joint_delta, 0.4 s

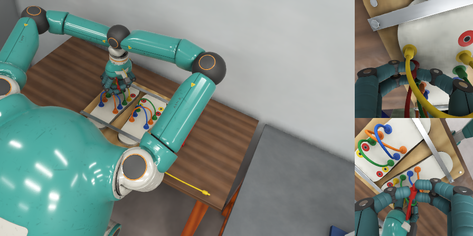R joints 149 44 -90 109 -62 79 125, 394 26 928, 2 1 -100, -84 55 -1, 5, tips 0 -14 130, 12 10 130, -12 8 131. L joints 122 55 -83 102 -74 92 -34, 467 105 818, -18 9 -98, -29 -96 -4, 1, tips 0 11 128, 12 -7 131, -12 -6 131. Torso joints 329. Base. Camera -280 -398 1752, 62 17 -76, 43 -89 15

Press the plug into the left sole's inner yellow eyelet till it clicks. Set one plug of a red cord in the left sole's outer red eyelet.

R500500500499500500500495t500506497i500495497m500494497 L494495496500492494503499t500494497i500506496m500506497 B500500500
